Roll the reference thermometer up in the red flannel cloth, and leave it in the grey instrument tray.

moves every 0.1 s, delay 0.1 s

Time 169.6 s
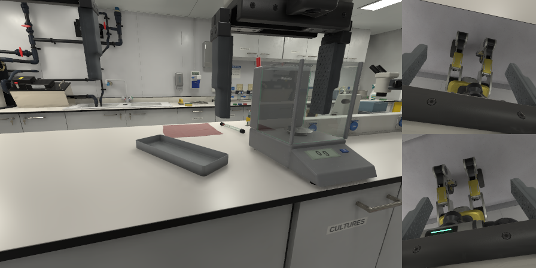C515 R519503301500600500597500523110e580475273 L452494306500600500597500523110e434468242 E487515

hold
R500499500 L500499500
R500495500e500495500 L500495500e500495500
R500489500e500489500 L500489500e500489500
R500485500e500484500 L500485500e500483500
R500481500e500481500 L500481500e500481500
R500477500e499479500 L500476500e501480501
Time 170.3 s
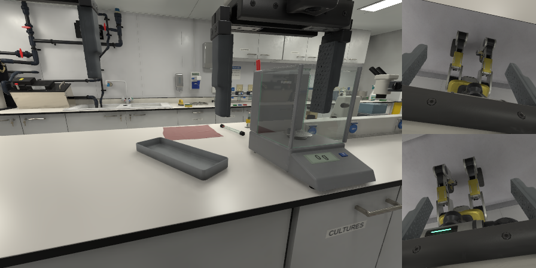C515 R519503301500600500597500523110e580474273 L452493306500600500597500523110e434467242 E487515

R500474500e498478500 L500474500e502480503
R500477500e499479500 L500477500e501480501
R500480500e500480500 L500480500e500480500
R500480500e500480500 L500481500e500480500
R500479500e500480500 L500480500e500480500
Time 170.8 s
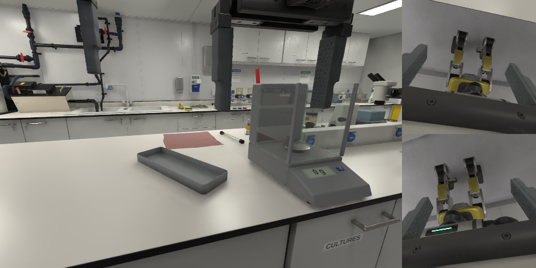C515 R519501301500600500597500523110e579474273 L452492306500600500597500523110e434467243 E487515

R500481500e500480500 L500480500e500480500
R500481500e500480500 L500480500e500480500
R500480500e500480500 L500481500e500480500
R500481500e501480500 L500481500e499480500
R500481500e500480500 L500480500e499480500
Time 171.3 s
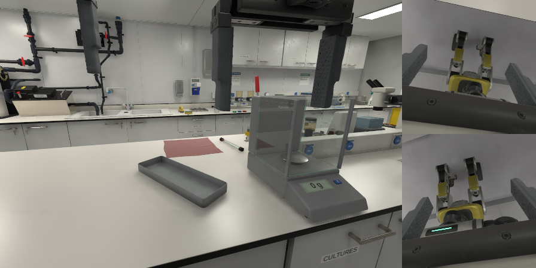C515 R519501301500600500597500523110e579474273 L452492306500600500597500523110e434467243 E487515

R500479500e500480500 L500479500e500480500
R500480500e500480500 L500481500e500480500
R500481500e500480500 L500481500e500480500
R500481500e501480500 L500480500e500480500
R500479500e500480500 L500479500e500480500
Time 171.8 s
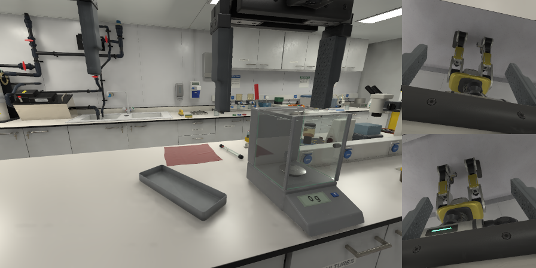C515 R519502301500600500597500523110e579474273 L452492306500600500597500523110e434467243 E487515

R500479500e500480500 L500480500e500480500
R500481500e500480500 L500481500e500480500
R500481500e500480500 L500481500e500480500
R500480500e500480500 L500480500e500480500
R500482500e501481500 L500482500e499479499
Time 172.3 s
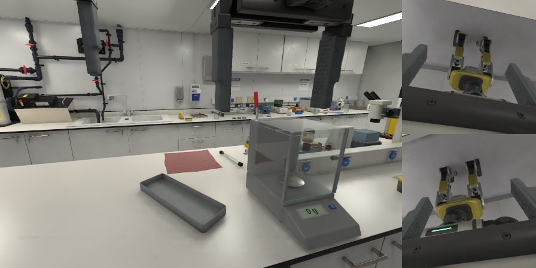C515 R519501301500600500597500523110e579474273 L452492306500600500597500523110e434467243 E487515

R500487500e503482501 L500487500e498480497
R500493500e502489501 L500493500e498487498
Le500496499
hold
hold
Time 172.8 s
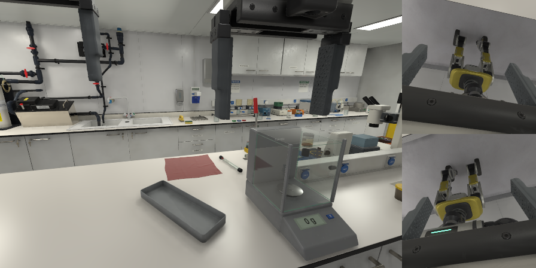C515 R519503301500600500597500523110e580476273 L452494306500600500597500523110e434468242 E487515

L500499500
hold
L499501503
L496504513e496505513
L493509522e493510522
L491516525e489513524
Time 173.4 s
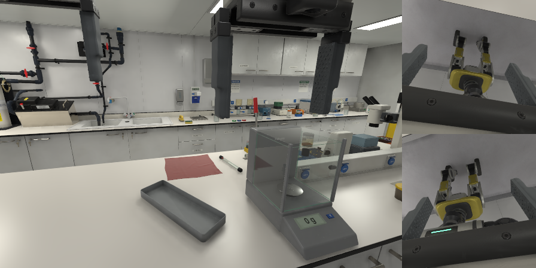C515 R519503301500600500597500523110e580476273 L450495309500600500597500523110e432471248 E487515

L491520524e487514522
L493519519e488512518
L496515513e491509512
L498507507
L499502502
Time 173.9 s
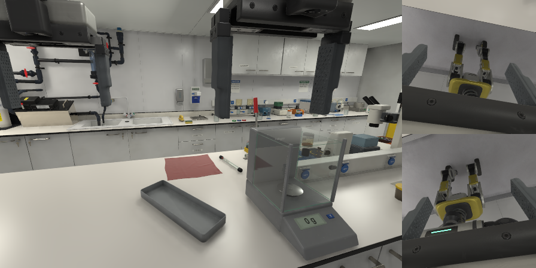C515 R519503301500600500597500523110e580475273 L447504319500600500597500523110e427476256 E487515

hold
hold
E502504
E510524
E524555
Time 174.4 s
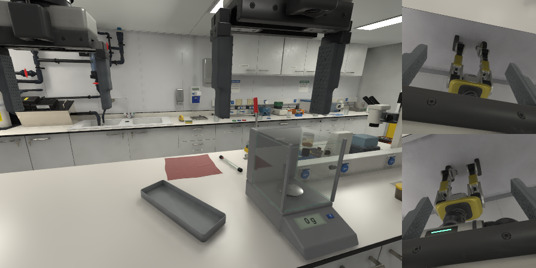C516 R519503301500600500598500522110e580475273 L447504320500600500597500522110e427476256 E487515

E537584
E543599
E540592
E528565
hold
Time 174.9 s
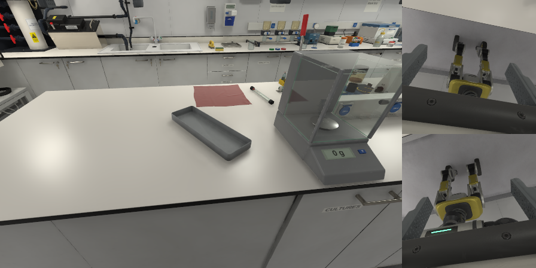C541 R533494300500600500600500503110e587466261 L466495332500600500600500503110e434467273 E498540

hold
hold
hold
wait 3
B500500502
B500500507
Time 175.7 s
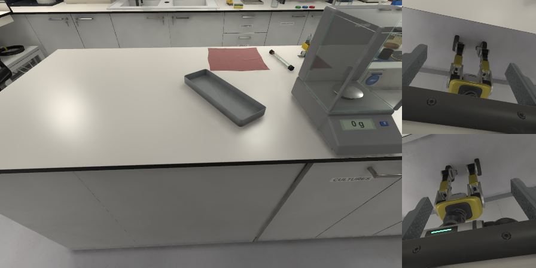C545 R535492300500600500600500500110e588465259 L469493334500600500600500500110e435465277 E500545

B500500514
L500500500 B500500521
B500500527
L499500500 B500500534
B500500540
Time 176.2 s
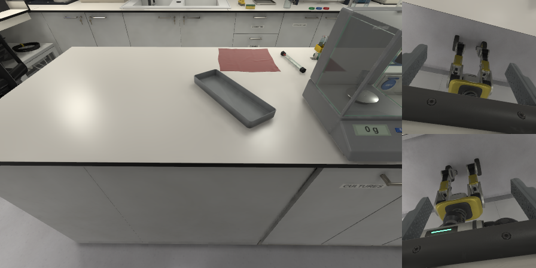C545 R535492300500600500600500500110e587465260 L469493334500600500600500500110e435465276 E500545

B500500545
R499500500 B500500550
B500500556
B500500561
B500500565
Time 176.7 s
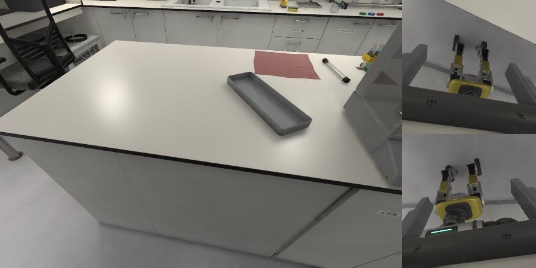C545 R535492300500600500600500500110e587465261 L469493334500600500600500500110e434465275 E500545

B500500569
L499500499 B500500573
B500500576
B500500578
B500500580
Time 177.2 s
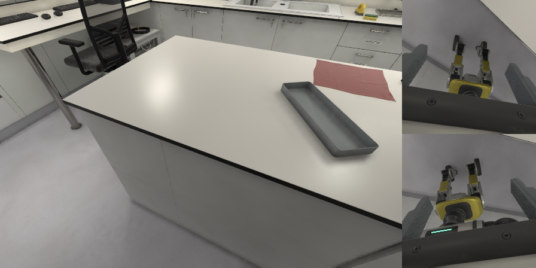C545 R535492300500600500600500500110e587465261 L469493334500600500600500500110e433465274 E500545

R500500500 B500500582
B500500583
B500500583
B500500583
R500500500 B500500583
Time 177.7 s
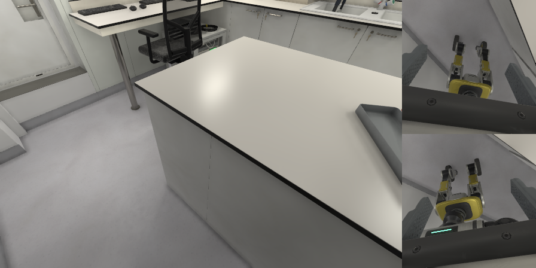C545 R535492300500600500600500500110e587465262 L469493334500600500600500500110e433465274 E500545

B500500582
B500500580
B500500578
B500500575
B500500572
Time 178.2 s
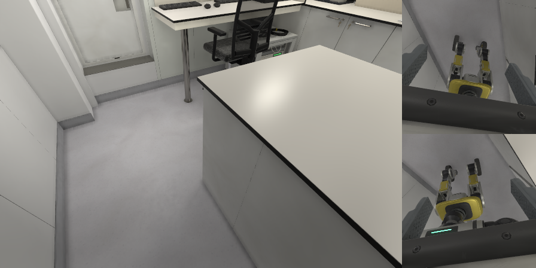C545 R535492300500600500600500500110e587465261 L469493334500600500600500500110e433465275 E500545

B500500568
B500500564
B500500559
L501500500 B500500555
B500500550
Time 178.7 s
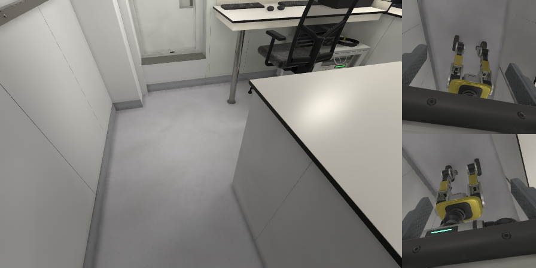C545 R535492300500600500600500500110e587465261 L469493334500600500600500500110e434465275 E500545

B500500544
B500500538
R501500500 B500500532
B500500525
L501500500 B500500519
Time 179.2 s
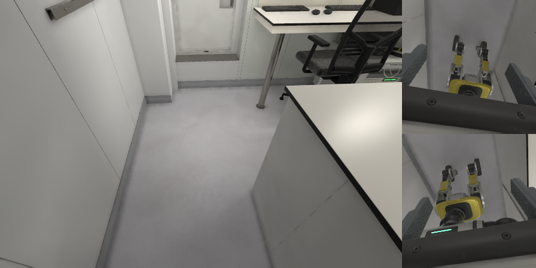C545 R535492300500600500600500500110e588465260 L469493334500600500600500500110e435465276 E500545

B500500513
R501500499 B500500506
L501500501
hold
L500500500
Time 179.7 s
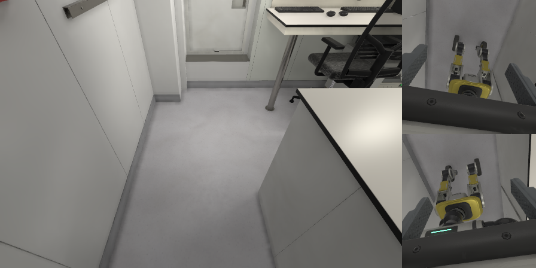C545 R535492300500600500600500500110e588465259 L469493334500600500600500500110e436466277 E500545

hold
hold
hold
hold
B502500500
B507500500
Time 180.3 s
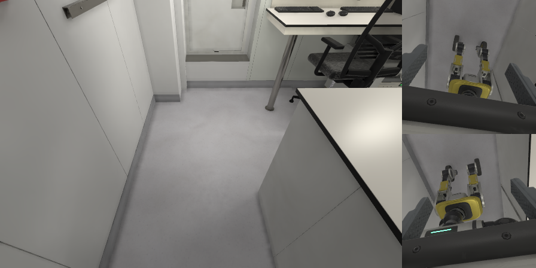C545 R535492300500600500600500500110e588465259 L469493334500600500600500500110e435466277 E500545

B514500500
B520500500
B526500499
B532500499
B538500500
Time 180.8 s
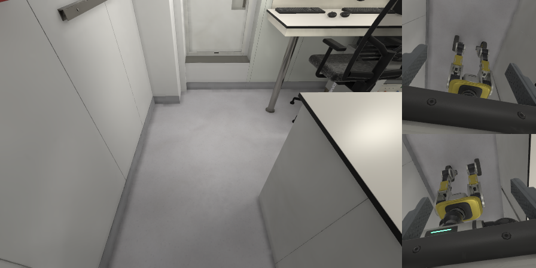C545 R535492300500600500600500500110e588465259 L469493334500600500600500500110e435466277 E500545

B544500500
B549500499
B553500499
B557500499
B561500500
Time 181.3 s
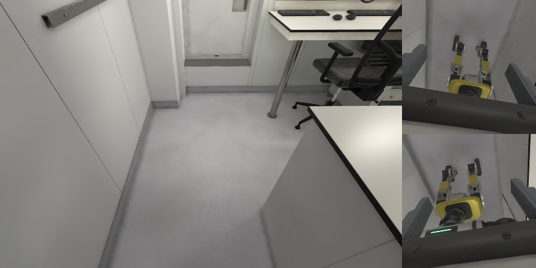C545 R535492300500600500600500500110e588465259 L469493334500600500600500500110e435466277 E500545

B564500500
B566500499
B569500499
B571500499
B572500499
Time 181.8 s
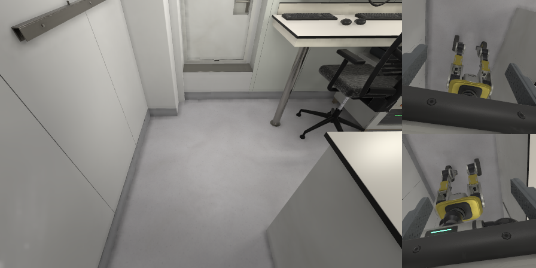C545 R535492300500600500600500500110e588465259 L469493334500600500600500500110e435466277 E500545

B572500499
B571500499
B571500499
B570500499
B568500499
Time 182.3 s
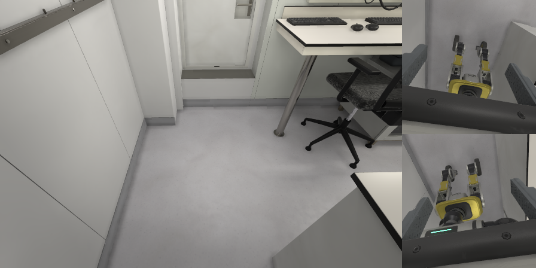C545 R535492300500600500600500500110e588465259 L469493334500600500600500500110e435465277 E500545

B565500499
B563500499
B559500500
B555500500
B551500499
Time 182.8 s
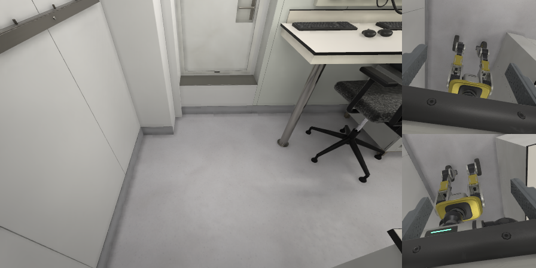C545 R535492300500600500600500500110e588465258 L469493334500600500600500500110e435465276 E500545

B546500499
B541500500
B535500500
B529500499
B523500499
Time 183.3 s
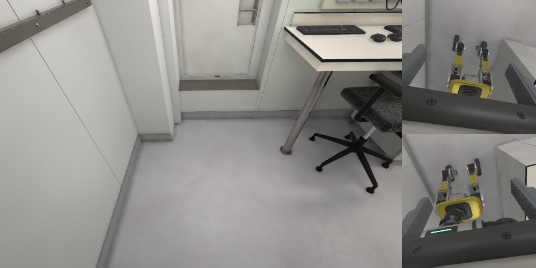C545 R535492300500600500600500500110e588465258 L469493334500600500600500500110e435465276 E500545

B518500500
B511500500
B505500500
B503500497
B506499491
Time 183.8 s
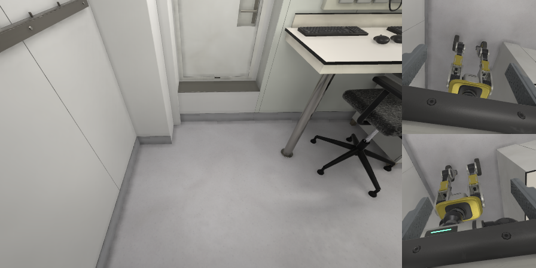C545 R535492300500600500600500500110e588465259 L469493334500600500600500500110e436466277 E500545

B512499484
B518500477
L501501502 B524500470
B529499464
B533499457
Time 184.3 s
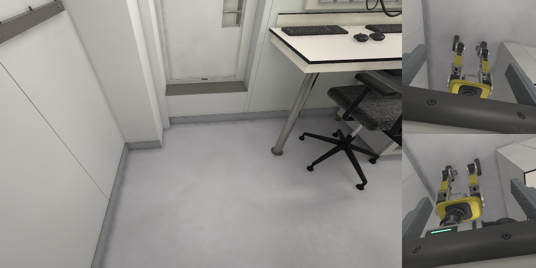C545 R535492300500600500600500500110e588465259 L469493334500600500600500500110e436466277 E500545

R502500501 B537498451
R501500500 B541498446
L501500501 B545498441
B548497436
B552496432
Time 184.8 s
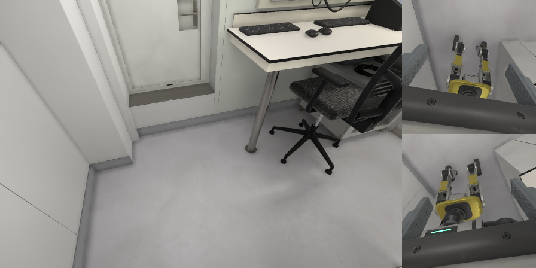C545 R536492300500600500600500500110e589465259 L470493335500600500600500500110e436466277 E500545

B555496429
B557496425
B559496422
B561496420
B562495418
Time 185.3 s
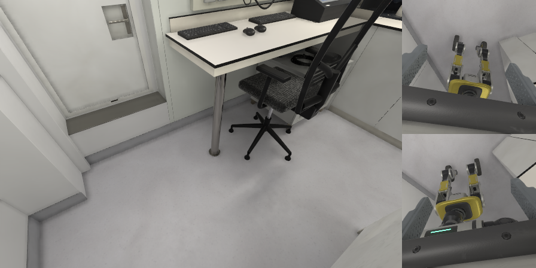C545 R536492300500600500600500500110e588465259 L470493335500600500600500500110e436466277 E500545

B562495417
B563495417
R501500499 B563495418
L501500500 B562495418
B561496419
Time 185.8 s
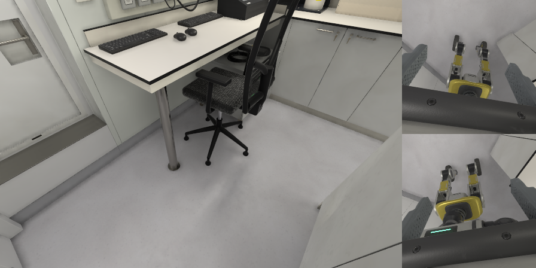C545 R536492300500600500600500500110e589465258 L470493335500600500600500500110e436466277 E500545

B560496421
B558496424
B555496427
B553497430
B550497435
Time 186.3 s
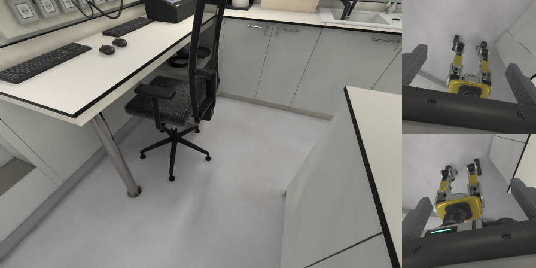C545 R536492300500600500600500500110e588465258 L470493335500600500600500500110e436466277 E500545

B546497439
R500500500 B542498444
B538498450
L499500499 B534499456
L499500499 B529499461
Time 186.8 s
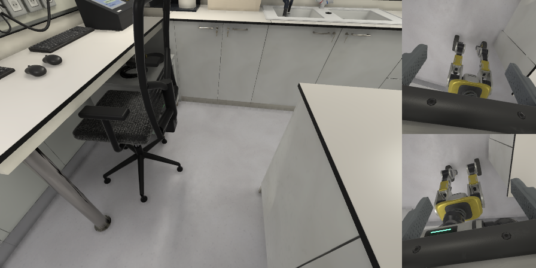C545 R536492300500600500600500500110e588465258 L470493335500600500600500500110e436466277 E500545

B525499467
B520500474
L500499499 B514500482
B509500489
R499499499 L498499498 B504500495
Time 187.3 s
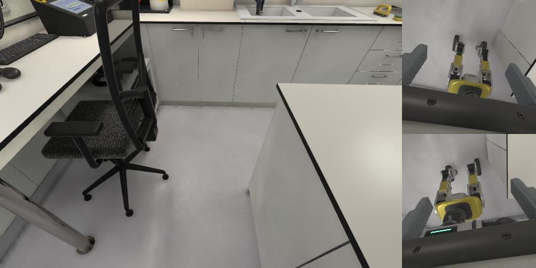C545 R536492300500600500600500500110e588465258 L469493334500600500600500500110e436466277 E500545

L499500499 B506500499
B516500500
B530500500
B542500499
B551500499
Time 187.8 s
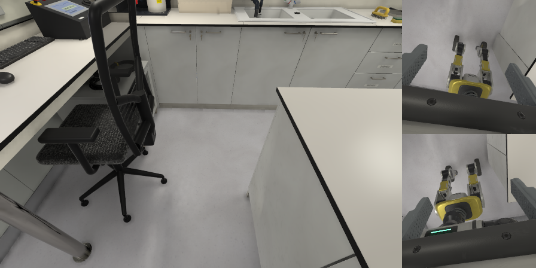C545 R535492300500600500600500500110e588465259 L469493334500600500600500500110e435466277 E500545

R500501501 B558500500
B562500500
B563500500
B561500499
B557500499
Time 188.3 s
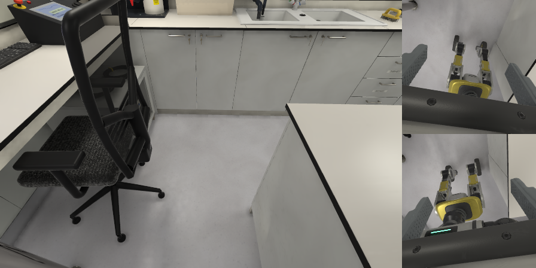C545 R535493300500600500600500500110e588465258 L469493334500600500600500500110e435465276 E500545

B549500500
B540500500
B529500500
B517500500
hold
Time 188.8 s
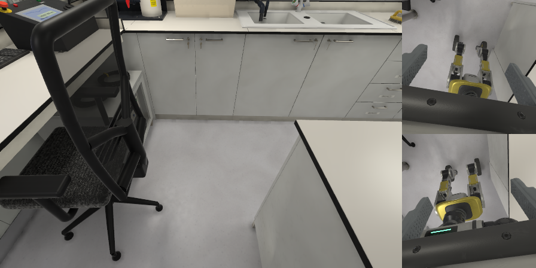C545 R535493300500600500600500500110e588465258 L469494334500600500600500500110e435465276 E500545

hold
hold
hold
hold
hold
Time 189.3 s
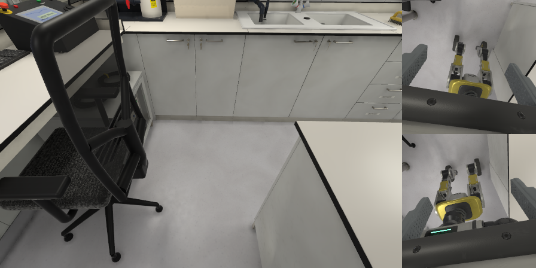C545 R535493300500600500600500500110e588465259 L469493334500600500600500500110e435465277 E500545

hold
hold
B506500498
B517500495
B532500491
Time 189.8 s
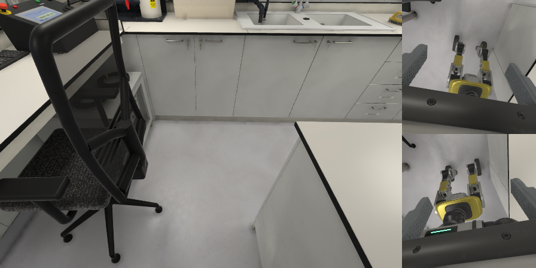C545 R535492300500600500600500500110e588465260 L469493334500600500600500500110e435466278 E500545

B544499487
B553499484
B558499483
B560499483
B557499484
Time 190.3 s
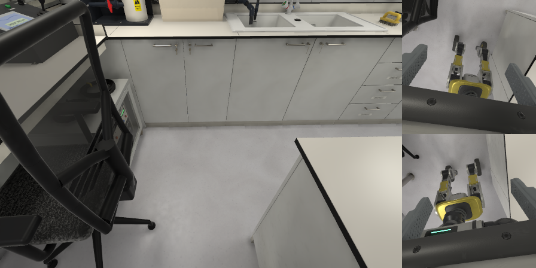C545 R535492300500600500600500500110e588465259 L469493334500600500600500500110e435466277 E500545

B550500485
B539500488
B527500492
B513500496
B505500499
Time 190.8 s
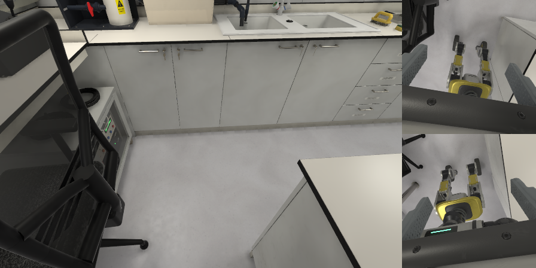C545 R535493300500600500600500500110e588465258 L469494334500600500600500500110e435465276 E500545

B508500501
B517500502
B527500503
B536500504
B544500504
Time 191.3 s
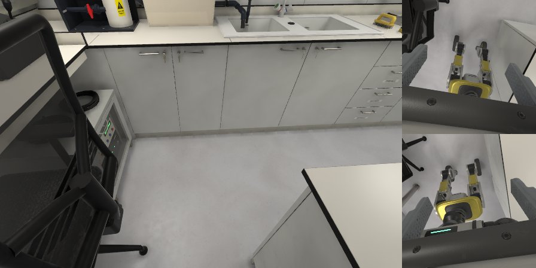C545 R535492300500600500600500500110e588465259 L469493334500600500600500500110e435466277 E500545

B550500504
B556500505
B561500506
B564500506
B566501506
